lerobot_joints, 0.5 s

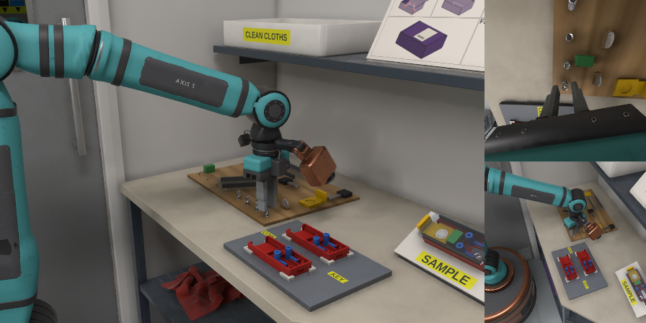R joints 15 -3 113 0 69 61, 591 -142 41, 0 0 -100, 97 25 0, 23. Camera -48 -973 482, 54 78 -31, 82 -57 -2
{"j1.pos": 15.0, "j2.pos": -2.8, "j3.pos": 113.3, "j4.pos": 0.0, "j5.pos": 69.2, "j6.pos": 60.8, "grip.pos": 21}

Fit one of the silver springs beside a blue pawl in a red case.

{"j1.pos": 15.0, "j2.pos": -2.7, "j3.pos": 113.7, "j4.pos": 0.0, "j5.pos": 68.7, "j6.pos": 61.1, "grip.pos": 21}
